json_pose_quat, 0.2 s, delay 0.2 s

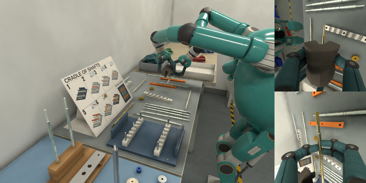R 489 -103 129, 60 2 -80, -80 -1 -60, 2, tips 0 -10 129, 12 9 130, -12 9 130. L 492 19 164, -40 1 -92, 92 0 -40, 27, tips 0 27 145, 12 -18 147, -12 -18 147. Base. Camera 288 1088 554, 33 -84 -43, -93 -37 1
{"right": {"position": [0.489, -0.103, 0.129], "rotation": [0.231, -0.674, 0.666, -0.220], "gripper": 0.002, "thumb": [0.000, -0.010, 0.129], "index": [0.012, 0.009, 0.130], "middle": [-0.012, 0.009, 0.130]}, "left": {"position": [0.492, 0.019, 0.164], "rotation": [0.147, -0.691, -0.693, 0.143], "gripper": 0.027, "thumb": [0.000, 0.027, 0.145], "index": [0.012, -0.018, 0.147], "middle": [-0.012, -0.018, 0.147]}, "base": [0.000, 0.000, 0.000]}

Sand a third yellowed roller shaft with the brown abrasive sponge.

{"right": {"rotation": [0.232, -0.673, 0.667, -0.218], "gripper": 0.000, "thumb": [0.000, 0.005, 0.118], "index": [0.012, -0.004, 0.122], "middle": [-0.012, -0.007, 0.119]}, "left": {"position": [0.491, 0.011, 0.162], "rotation": [0.145, -0.692, -0.693, 0.143], "gripper": 0.024, "thumb": [0.000, 0.024, 0.145], "index": [0.012, -0.016, 0.146], "middle": [-0.012, -0.016, 0.146]}}
